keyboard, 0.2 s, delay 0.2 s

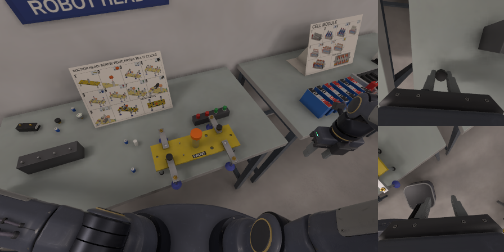R 430 526 269, 0 100 0, 99 0 -13, 50. L -766 688 178, 0 100 0, 94 0 34, 26. Base. Head 1 54. Camera 1595, 0 81 59, 100 0 0

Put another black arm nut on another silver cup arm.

L> d51 r15 w11 x26
